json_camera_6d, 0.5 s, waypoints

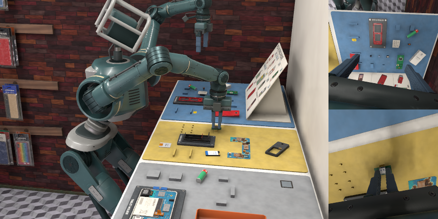R 216 64 1760, 0 93 36, 99 6 -15, 13. L 181 -299 2035, 0 93 36, 36 -33 87, 110. Base. Camera 716, 0 -93 -36
{"right": {"position": [0.216, 0.064, 1.760], "rotation": [0.167, -0.352, 0.921, 0.986, 0.063, -0.155], "gripper": 0.013}, "left": {"position": [0.181, -0.299, 2.035], "rotation": [-0.934, -0.127, 0.334, 0.357, -0.333, 0.873], "gripper": 0.110}, "base": [0.000, 0.000, 0.000]}

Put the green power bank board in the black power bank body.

{"right": {"position": [0.212, 0.028, 1.739], "rotation": [0.260, -0.343, 0.903, 0.966, 0.099, -0.240], "gripper": 0.009}, "left": {"position": [0.181, -0.299, 2.035], "rotation": [-0.934, -0.127, 0.334, 0.357, -0.333, 0.873], "gripper": 0.110}, "base": [0.000, 0.000, 0.000]}
